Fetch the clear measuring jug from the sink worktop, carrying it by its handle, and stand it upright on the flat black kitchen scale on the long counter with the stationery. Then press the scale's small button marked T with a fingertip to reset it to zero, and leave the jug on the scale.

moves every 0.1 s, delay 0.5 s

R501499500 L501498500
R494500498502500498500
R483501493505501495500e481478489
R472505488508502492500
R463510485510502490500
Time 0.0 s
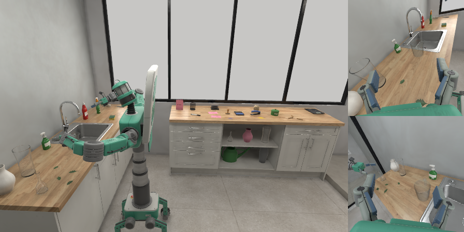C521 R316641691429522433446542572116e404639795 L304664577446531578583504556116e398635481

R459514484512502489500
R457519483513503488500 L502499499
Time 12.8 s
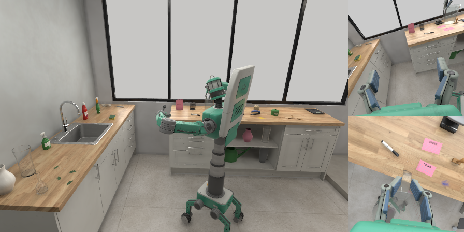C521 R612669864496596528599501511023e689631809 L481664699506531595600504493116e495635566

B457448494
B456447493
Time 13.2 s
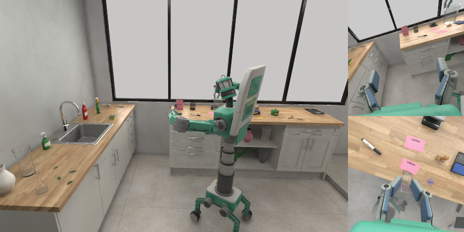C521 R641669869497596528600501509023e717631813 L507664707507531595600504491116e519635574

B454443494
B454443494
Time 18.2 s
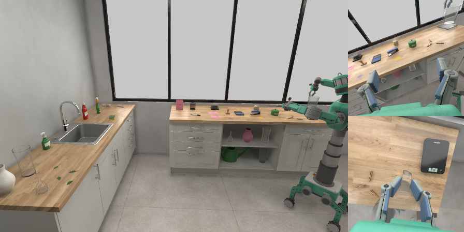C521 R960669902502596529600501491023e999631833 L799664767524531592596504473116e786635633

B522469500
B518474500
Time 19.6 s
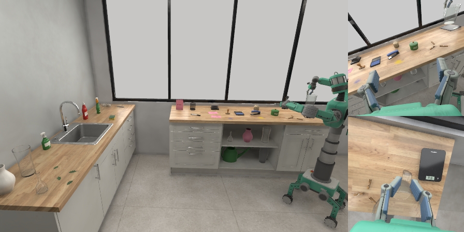C521 R962668916502596529600500491023e999630848 L800665781524531592596504473116e789636648

R522499515
R525499519
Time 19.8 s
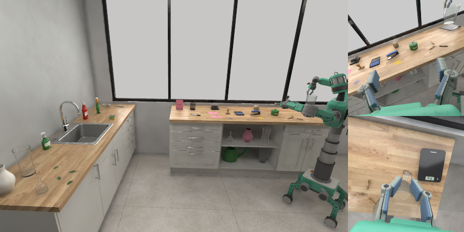C521 R963669918502596528600501491023e999631848 L802664783524531592596504473116e789635649

R529500523
R532502526
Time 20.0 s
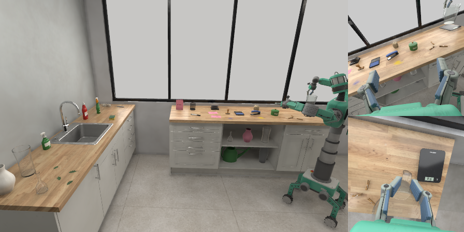C521 R964669918502596528600501491023e999631849 L803664783524532592596504473116e789635649

R534503527
R534504527
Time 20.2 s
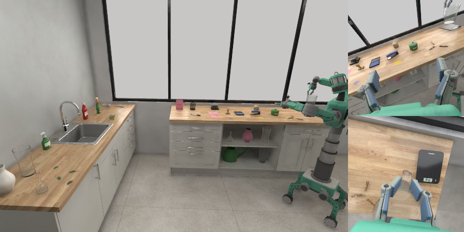C521 R967669921502596528600501491023e999634849 L802664783524531592596504473116e789635649

R534507527
R533510527
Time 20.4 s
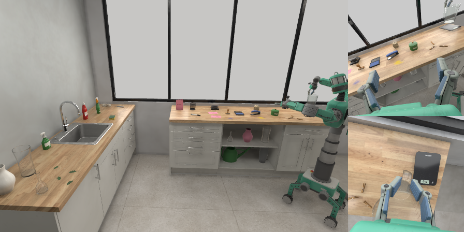C521 R972669925501596528600501491023e999635849 L802664783524531592596504473116e789635649

R532514526
R530518524501500500500
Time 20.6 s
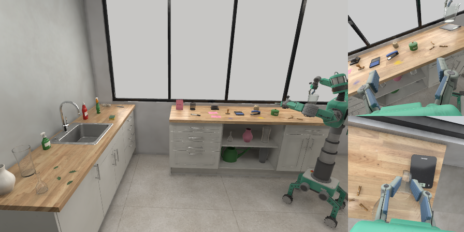C521 R979670932501596528600501491023e999636850 L802664783524531592596504473116e789635649

R527522521
R522525517
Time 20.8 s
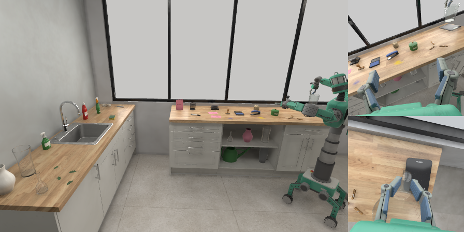C521 R987672938501596528600501491023e999637850 L802664783524531592596504473116e789635649

R515526512
R509525507
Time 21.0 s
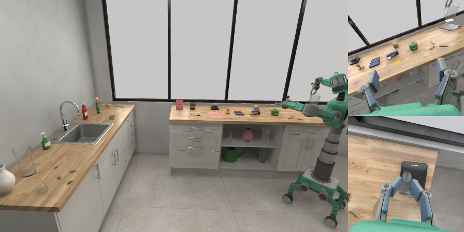C521 R994675944501596528600501491023e999637852 L802664783524531592596504473116e789635649

R506522503
R503519500
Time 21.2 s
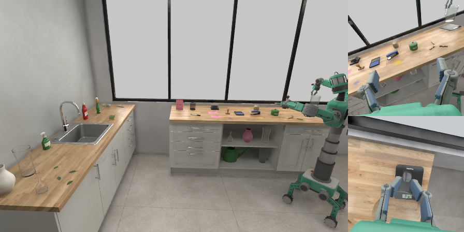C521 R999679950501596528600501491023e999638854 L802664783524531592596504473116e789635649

R501514498
R500509498500500500527
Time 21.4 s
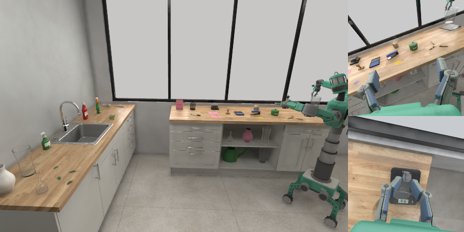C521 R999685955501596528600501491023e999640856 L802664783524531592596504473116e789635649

R500504497
hold
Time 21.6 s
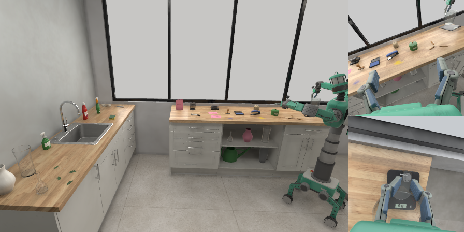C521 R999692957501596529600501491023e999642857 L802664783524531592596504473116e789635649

hold
R500499498
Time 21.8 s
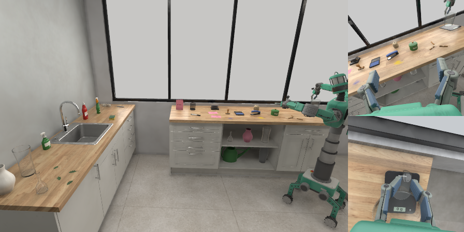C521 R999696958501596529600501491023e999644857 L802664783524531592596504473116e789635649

hold
hold
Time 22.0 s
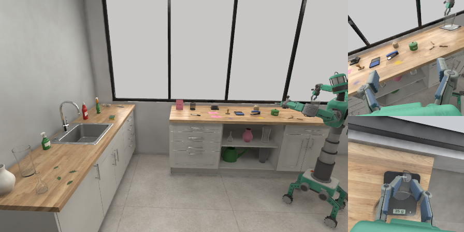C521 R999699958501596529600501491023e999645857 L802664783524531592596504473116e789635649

hold
hold
